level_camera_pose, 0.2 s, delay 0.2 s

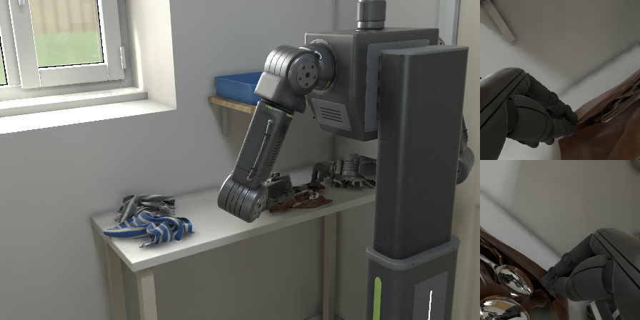R 238 582 1655, -26 84 47, -40 -54 74, 0, tips 15 40 104, 22 39 104, 5 41 106, -8 36 47, -18 35 43. L 78 584 1555, 0 81 58, 35 55 -76, 0, tips 13 -36 105, 22 -42 106, 5 -43 106, -11 -38 102, -24 -40 92. Base. Camera 1420, -1 29 96, 100 3 0
R559645664474584547460446574000t500500500i500500500m500500500r500500500l500500500 L520646639500581558535555424000t500500500i500500500m500500500r500500500l500500500 B500500500

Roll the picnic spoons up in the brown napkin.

R561646662473584547459446573000t501520490i494490495m498489494l501499500 L521647637t502476489i494513494m500508496r500499500
